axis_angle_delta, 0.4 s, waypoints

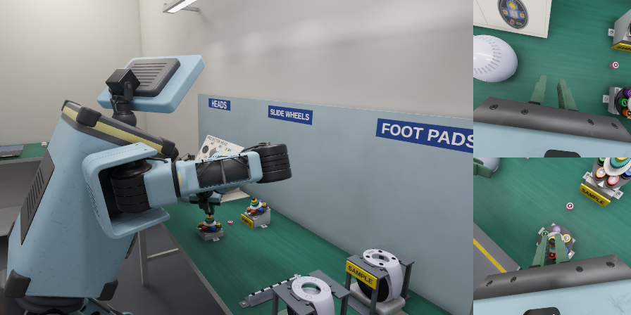R 405 10 99, 38 39 -84, 71 -70 0, 12. L 452 247 94, 49 -8 -87, -16 -99 0, 23. Base. Camera -130 -927 578, 56 79 -24, 82 -57 1

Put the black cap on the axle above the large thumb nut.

right position: 0.0 0.0 -0.3; gripper: 0.0
left position: 0.0 0.0 0.0
